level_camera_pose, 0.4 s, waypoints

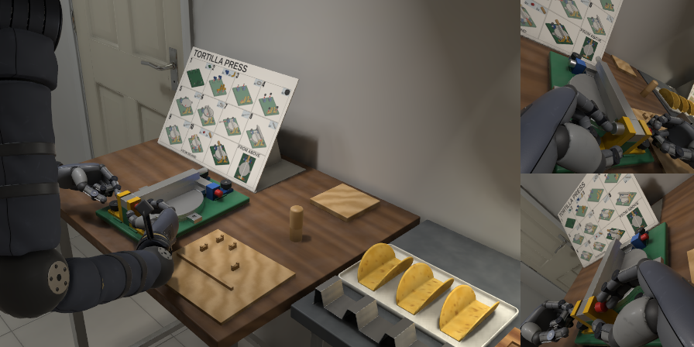R -251 618 1030, -71 14 70, 70 1 71, 20, tips 15 29 124, 24 65 125, 7 64 125, -10 40 66, -22 39 60. L -334 624 1111, 68 31 -67, -70 0 -71, 10, tips 15 -29 124, 15 -65 126, 7 -43 74, -10 -40 66, -21 -39 60. Base. Camera 699, 0 46 89, 100 0 0
R437654508429514570570501571020t500500500i500500500m500500500r500500500l500500500 L417656528568531433430500429010t500500500i500500500m500500500r500500500l500500500 B500500500

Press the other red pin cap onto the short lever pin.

R437654508430514570570500571021 L417656527567531433430500429010i500500499
